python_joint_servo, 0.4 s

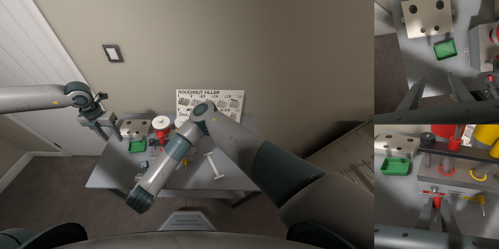R joints 75 -19 -123 114 -141 107 -36, 393 143 63, 67 -2 -74, -2 -100 1, 21. L joints 109 64 -121 123 -91 74 -125, 486 367 193, 0 0 -100, -2 -100 0, 61. Torso joints 781. Base. Head 0 49. Camera 133 4 703, 66 0 -75, 0 -100 0
right.servo_j([1.305, -0.339, -2.153, 1.995, -2.456, 1.859, -0.635])
right.gripper.move(0.021)
left.servo_j([1.897, 1.123, -2.112, 2.139, -1.587, 1.290, -2.176])
left.gripper.move(0.061)
torso.move(0.781)
base.move(0.000, 0.000, 0.000)
head.move(-0.001, 0.850)

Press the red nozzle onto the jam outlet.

right.servo_j([1.256, -0.363, -2.179, 1.946, -2.520, 1.896, -0.642])
right.gripper.move(0.000)
head.move(-0.003, 0.849)
